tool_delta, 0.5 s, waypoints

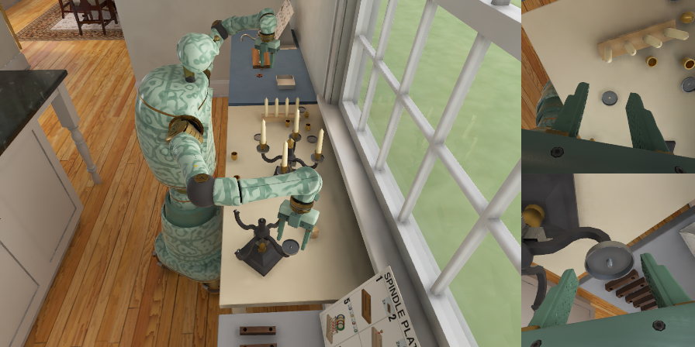R 98 851 619, -17 94 -29, 90 2 -43, 69. L 34 706 1556, 1 100 0, 89 0 -46, 42. Base. Camera 1023, 0 68 74, 100 0 0

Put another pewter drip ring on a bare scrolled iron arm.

R567436383499520506500 L614491616488515548529
